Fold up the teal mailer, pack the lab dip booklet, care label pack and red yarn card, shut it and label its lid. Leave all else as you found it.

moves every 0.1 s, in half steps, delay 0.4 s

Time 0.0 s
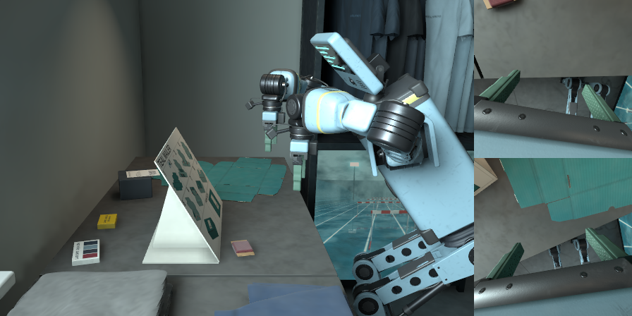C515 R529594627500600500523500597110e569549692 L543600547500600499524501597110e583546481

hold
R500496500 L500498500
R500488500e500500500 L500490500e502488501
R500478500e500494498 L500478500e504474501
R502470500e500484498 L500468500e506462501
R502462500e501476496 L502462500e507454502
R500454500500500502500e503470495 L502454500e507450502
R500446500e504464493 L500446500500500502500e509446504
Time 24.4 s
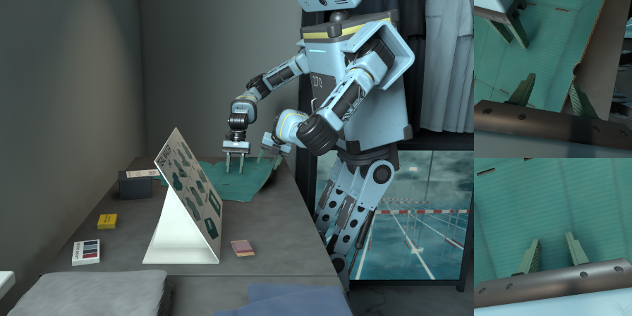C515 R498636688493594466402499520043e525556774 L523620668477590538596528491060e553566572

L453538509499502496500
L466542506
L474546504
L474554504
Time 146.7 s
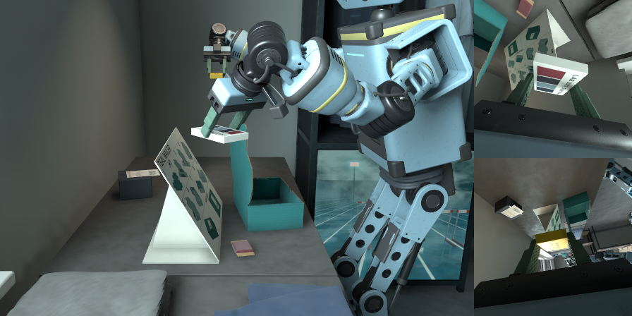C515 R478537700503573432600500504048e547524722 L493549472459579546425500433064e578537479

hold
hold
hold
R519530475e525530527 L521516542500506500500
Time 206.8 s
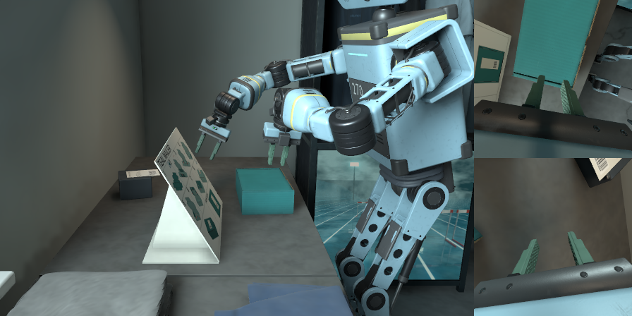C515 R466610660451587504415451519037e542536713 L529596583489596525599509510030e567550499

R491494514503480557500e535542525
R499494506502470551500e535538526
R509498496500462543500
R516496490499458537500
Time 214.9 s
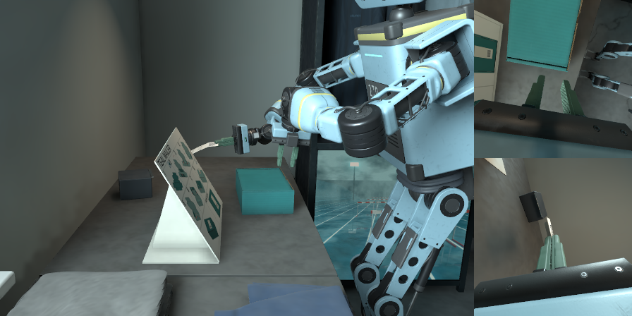C515 R479600665408510463489401499000e577545722 L536595576491596525600509503030e568550490

R582502412e491508490 L482502521497464495500
R580500413499498496500e488516482 L480500519497462495500
R582502412499496496500e486524477 L480500521499462494500
R582500412499496496500e483530471 L482502521499462494500
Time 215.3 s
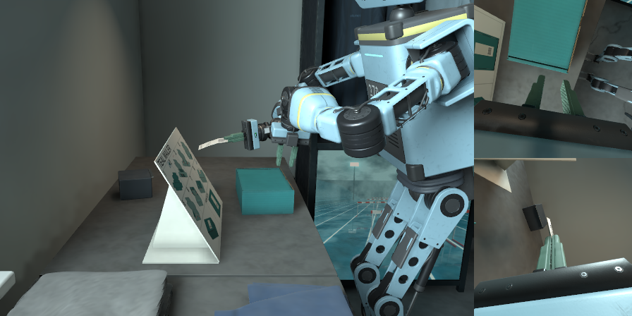C515 R493594651408513462486401499000e579543724 L535595578490597524599507514030e567551493

R581500410501498496500e479536464 L482502521497462495500
R580504413501498496500e479542454 L480502519497462495500
R575514418499498496500e483548447 L480500519497462495500
R567530428499498496500e489552445 L482502521499462494500
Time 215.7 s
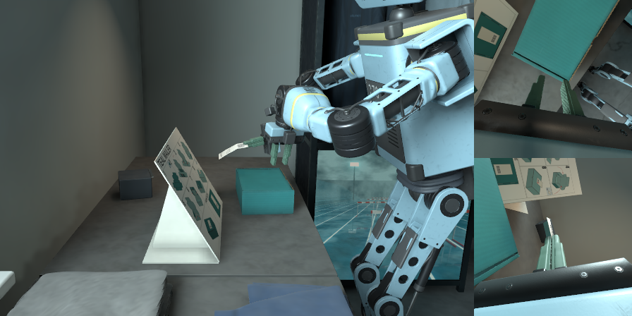C515 R511594632410516460483401499000e576548719 L530596582488597519591503542030e564552500

R545548456e498546459 L481502523499462494500
R518560488 L481504525497462495500
R506556501 L479504532497460495500
R507548502 L476506537499458494500
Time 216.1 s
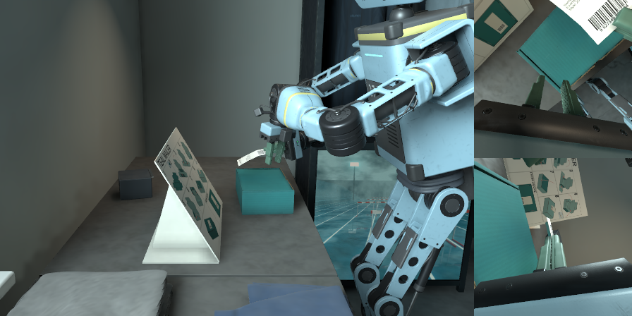C515 R527597614411519459480402498000e572558708 L526596586488598514575500566030e561554508

R508540500 L477510541497454495500
R510534500 L477512543496454493500
R506518501 L476512545498456492500
L474510547499454494500
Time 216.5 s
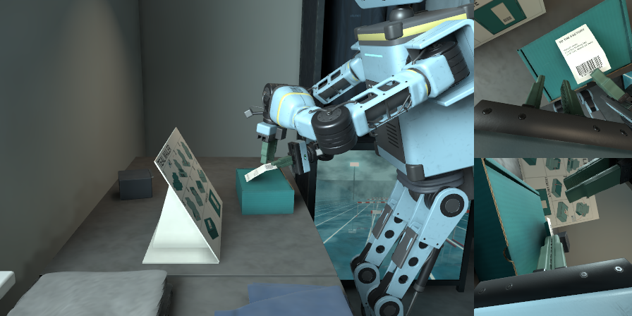C515 R530609613411519459480402499000e574565705 L522597593489599508552498586030e558555519

L476512547497456495500
L477518543497458495500
R500500500 L483536533499466496500
L489552523500478498500
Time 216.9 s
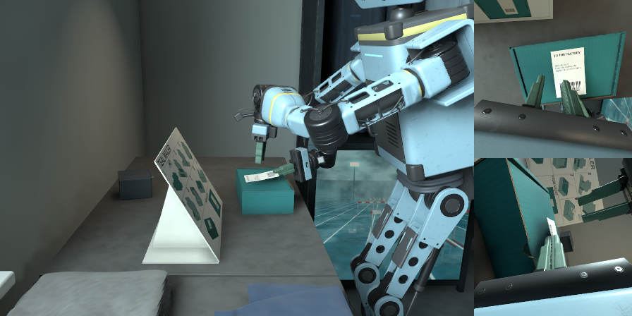C515 R532613613411519459480402499000e576567704 L516600603493600503519498598030e556555534

L495560512500490498500
L497558503
L500544500
L500528500
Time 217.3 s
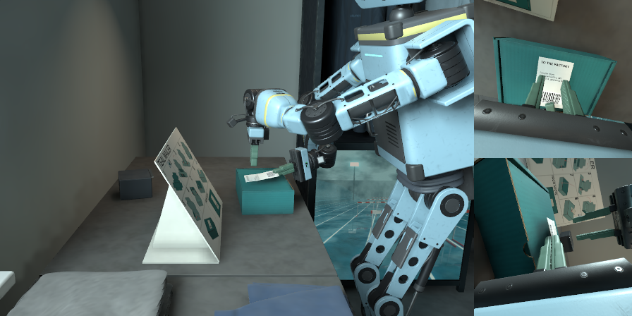C515 R532613613411519459480402498000e576567704 L512607610496600500494500600030e557556546

L500514500500500502500
hold
hold
L500506500
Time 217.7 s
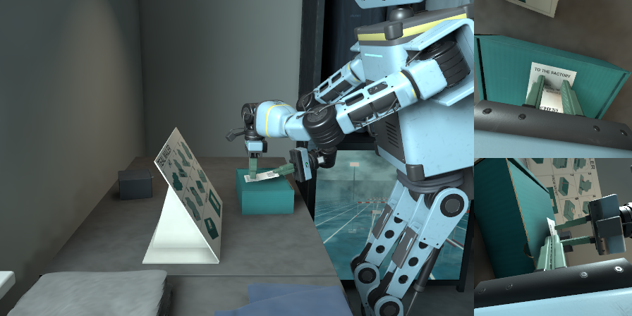C515 R532613613411519459480402498000e576567704 L512617610497600500492500600030e559559548

R500500500500500498516 L500510500
hold
hold
hold
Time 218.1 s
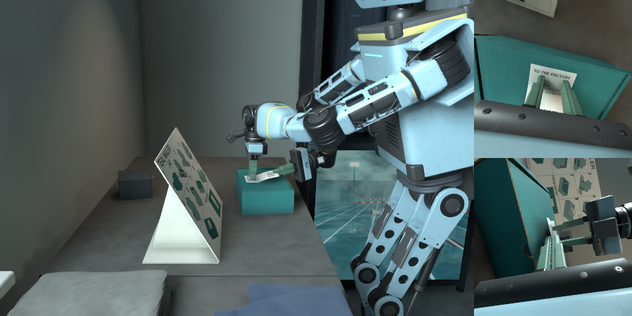C515 R532613613411519459480402498000e576567704 L512617610496600500492500600030e559559548

hold
hold
R502500501
R526496504e503500503
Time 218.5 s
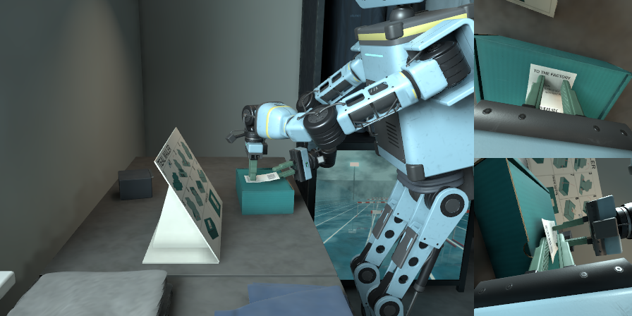C515 R532613613411520459479402498016e576567704 L512617610496600499492500600030e559559549

R549492507e510504508 L500506500
R560484516e521504520 L504494499e496496491
R557480531500500502529e526496533 L512480499
R543474551e528480549 L531480501
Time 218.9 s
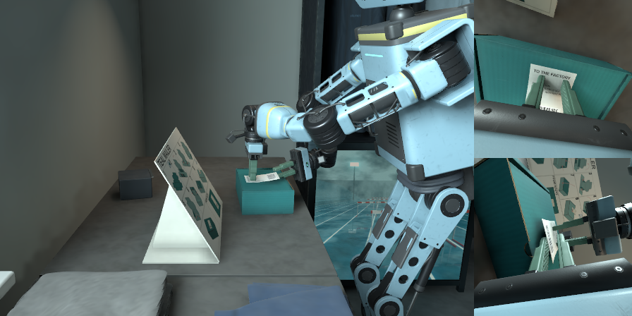C515 R534613613411520459479402498016e576567704 L512617610496600499492500600030e559559549

R531472567e532464562 L548494505
R513472577e533448570 L542510502
R497472583e536438572 L523514503
R494474586e542434570 L511522502
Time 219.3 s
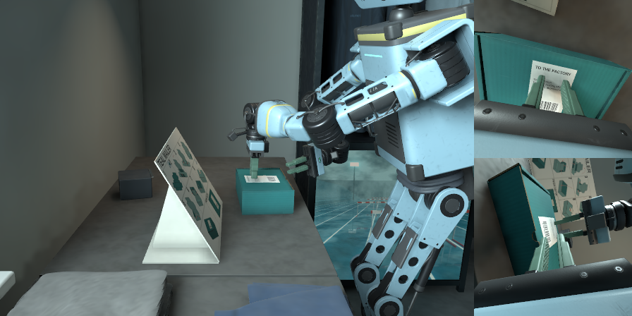C515 R546609620411520459479402498030e581566711 L515614611496600500492500600030e559559546

R495476580e546438561 L502520500
R495484548 L500512500
R498496517 L500508500
R498500500 L504494499
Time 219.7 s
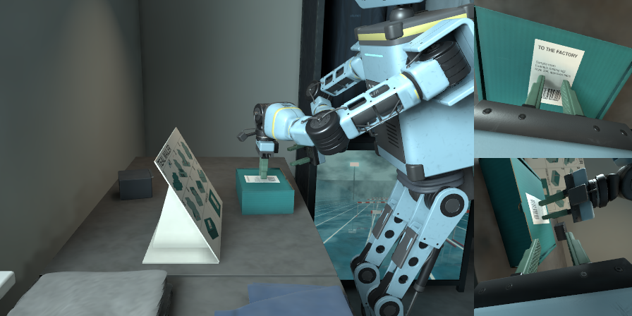C515 R547602640411520459479402498045e589553727 L522618611496600500492500600030e561563544

L512482499
L530480503
L546494503
L542510502
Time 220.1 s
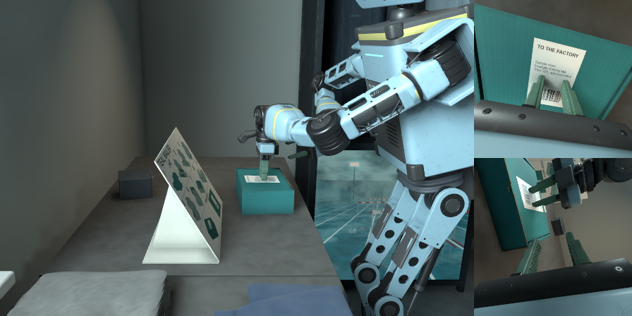C515 R546601644411520459479402498045e593548731 L522617611497600499492500600030e561563544

L523516501
L508520500
L502520501
L500512500
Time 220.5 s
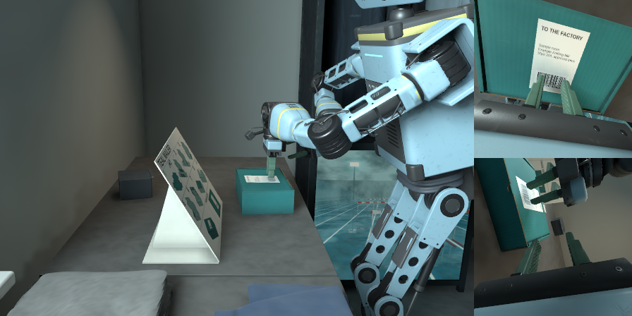C515 R546600644411519459480402498045e593548731 L530616612496600500492500600030e562565541

hold
hold
hold
hold
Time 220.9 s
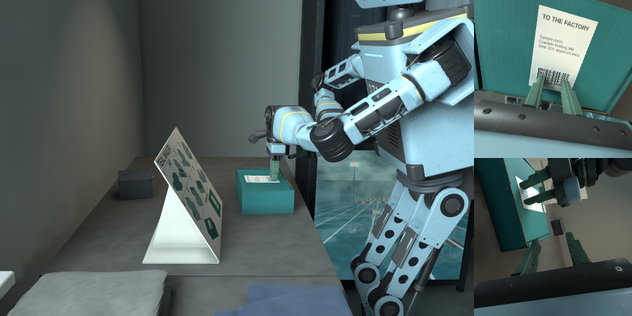C515 R547601644411519459480402498045e593548731 L531618612496600500492500600030e563566542

hold
hold
R496498501
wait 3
L502486500
L502460493500500500540
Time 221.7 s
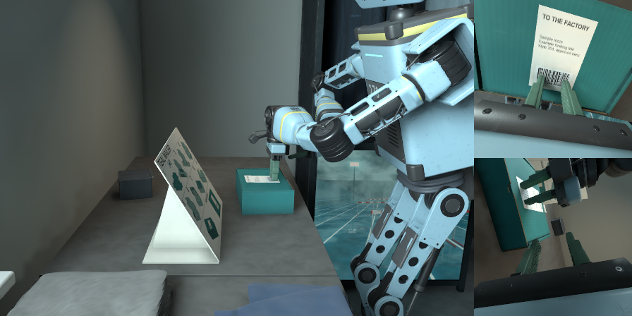C515 R546600644411519459480402498045e593548731 L531618612496600500492500600030e563567542

L504440472e486482468
L512440450e489484447
L516442437e486476433
L516444430e477456423
L516446428e473436416
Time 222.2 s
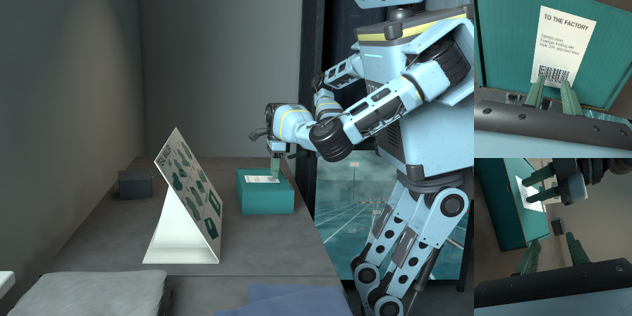C515 R546600644411519459480402498045e593548732 L531612611496600500492500600038e562565538

L515450435e482438424
L510468458e491462455
hold
hold
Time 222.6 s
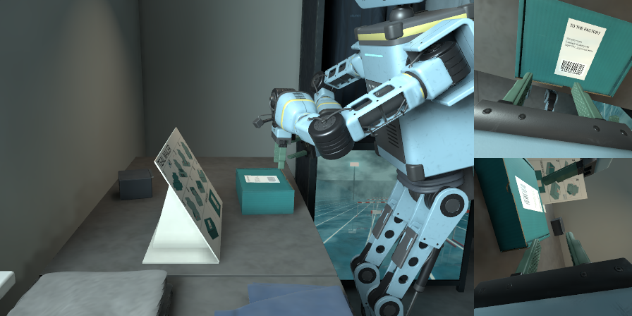C515 R546600644411519459480402498045e593548732 L535600597496600500492500600070e558556522

hold
L500500500
hold
hold
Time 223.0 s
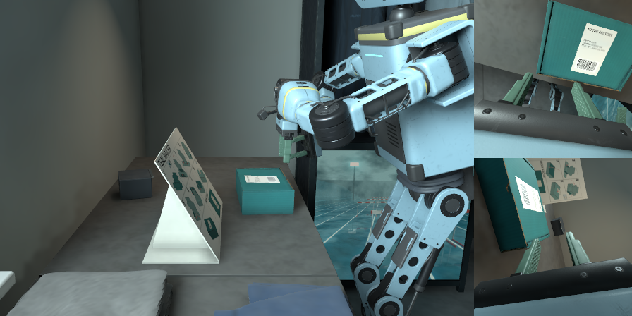C515 R546600644411519459480402498045e593548731 L536594590496600500492500600070e557551516

hold
hold
hold
hold
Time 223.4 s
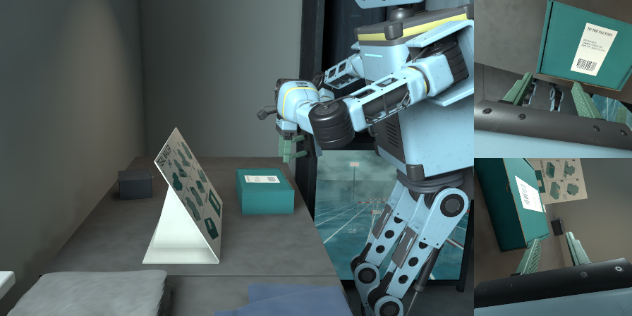C515 R546600644411519459480402498045e593548731 L536594590496600500492500600070e557551516

hold
hold
hold
hold
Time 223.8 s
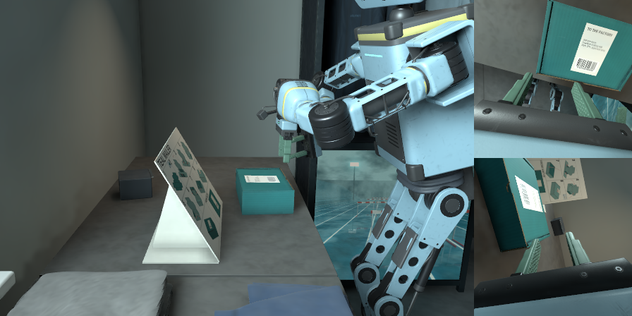C515 R546600644411519459480402498045e593548731 L536594590496600500492500600070e557551516

done
